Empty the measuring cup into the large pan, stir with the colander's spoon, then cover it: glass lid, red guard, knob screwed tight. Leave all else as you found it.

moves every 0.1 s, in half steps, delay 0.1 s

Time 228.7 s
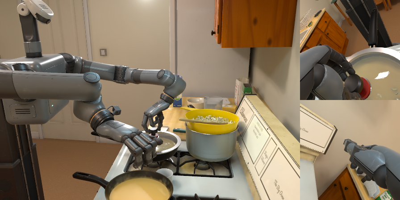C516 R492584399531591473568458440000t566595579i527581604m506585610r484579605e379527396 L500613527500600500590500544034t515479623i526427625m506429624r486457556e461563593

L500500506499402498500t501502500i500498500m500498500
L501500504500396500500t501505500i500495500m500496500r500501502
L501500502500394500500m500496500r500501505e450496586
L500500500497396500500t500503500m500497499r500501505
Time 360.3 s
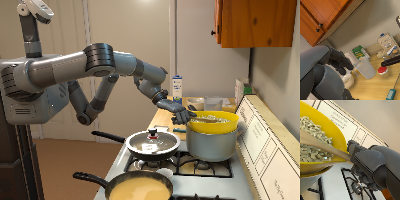C516 R529602502521595479570470435000t558599578i525552576m506551573r486547569e461526459 L494576583542588523424548456065t517494624i527413624m506412625r487460567e410616590

Ri500500499r500500499
Rm500500498r500500499
Ri500500498
R498500501r500500499
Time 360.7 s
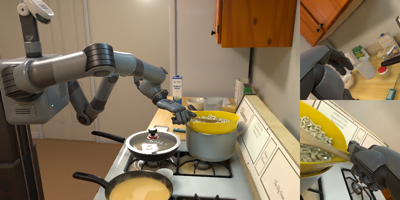C516 R529602502521595479570470435000t557599577i525552575m506551570r486547568e461526459 L494576583542588523424548456065t517494624i527413624m506412625r487460567e410616590

Rm500500498r500500499
Ri500500499m500500499
R500498500i500500498
Rm500500499r500500499
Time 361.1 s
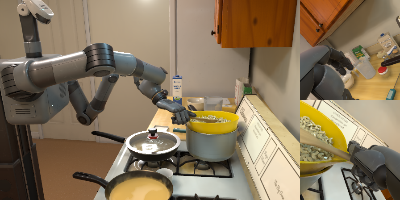C516 R529602502521595479570470435000t557599577i525551574m506551569r486547567e461526460 L494576583542588523424548456065t517494624i527413624m506412625r487460567e410616590

Ri500500498
Ri500500498m500500498r500500499
Ri500500498r500500499
Ri500500497m500500497r500500497
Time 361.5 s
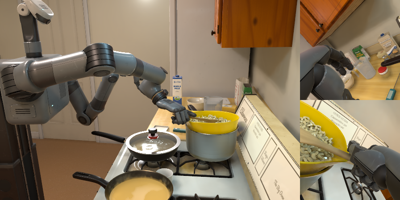C516 R529602502521595479570470435000t557599577i525551572m506551567r486548566e461526460 L494576583542588523424548456065t517494624i527413624m506412625r487460567e410616590

Ri500500497m500500497
Ri500500497m500500497
Ri500500497m500500497r500500498
Ri500500497m500500497r500500498
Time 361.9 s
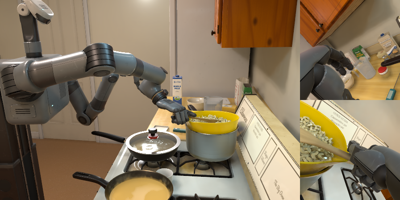C516 R529602502521595479570470435000t557599577i525550569m506550565r486548564e461526460 L494576583542588523424548456065t517494624i527413624m506412625r487460567e410616590

Rr500500498
Rt499501500i500500498
Ri500500498m500500498r500500498
hold
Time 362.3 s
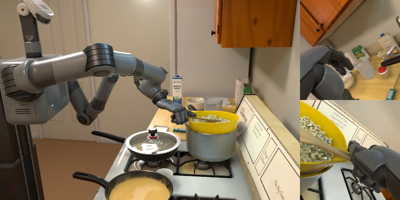C516 R529602502521595479569470434000t557599577i525550567m506549563r486548562e461526460 L494576583542588523424548456065t517494624i527413624m506412625r487460567e410616590

Ri500500498m500500498
Rm500500498r500500498
Ri500500498
Rm500501498
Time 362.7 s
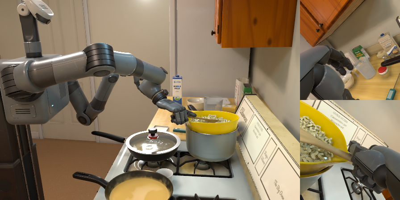C516 R529602502521595479569470434000t556600577i525549566m506548562r486547560e461526460 L494576583542588523424548456065t517494624i527413624m506412625r487460567e410616590

Ri500500498m500501498r500500498
hold
Ri500500498m500501498
Rr500500498
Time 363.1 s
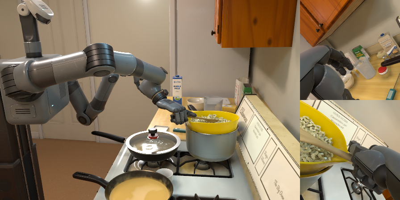C516 R529602502521595479569470434000t556600577i525548565m506547561r486546559e461526460 L494576583542588523424548456065t517494624i527413624m506412625r487460567e410616590

Ri500500498m500501498
hold
Ri500500498m500501498r500500498
Rm500501498
